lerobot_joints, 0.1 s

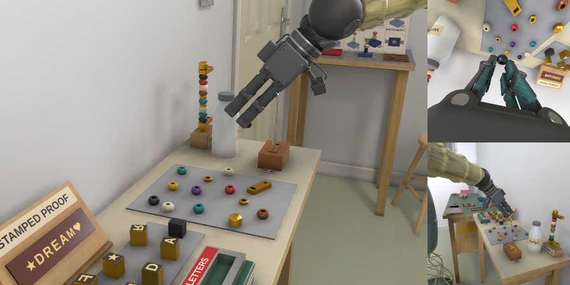R joints 149 60 47 134 -96 -55 65, 633 -213 155, 61 19 -77, -20 98 9, 20. Torso joints 460. Camera 327 518 399, 41 -83 -36, -89 -45 2
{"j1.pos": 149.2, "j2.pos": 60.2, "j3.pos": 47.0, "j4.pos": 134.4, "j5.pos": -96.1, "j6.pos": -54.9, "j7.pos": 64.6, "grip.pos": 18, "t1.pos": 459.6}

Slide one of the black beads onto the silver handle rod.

{"j1.pos": 152.8, "j2.pos": 63.5, "j3.pos": 47.0, "j4.pos": 133.6, "j5.pos": -91.5, "j6.pos": -57.4, "j7.pos": 60.7, "grip.pos": 10, "t1.pos": 459.4}
